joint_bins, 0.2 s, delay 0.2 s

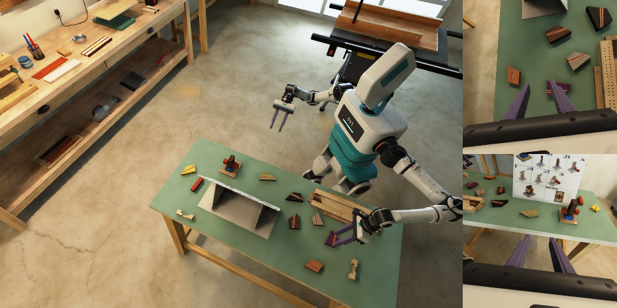R joints 1 42 16 129 -101 79 -24, 441 -226 158, 52 62 -59, 77 -64 0, 46. L joints 87 107 -89 118 -89 63 -24, 383 482 122, 42 -9 -90, -53 -83 -16, 49. Torso joints 387. Base. Camera 1017 769 1349, -17 -58 -80, -97 25 3

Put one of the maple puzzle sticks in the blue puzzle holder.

129 128 128 128 128 128 129 91 143 137 108 90 168 137 65 238 127 128 128 128
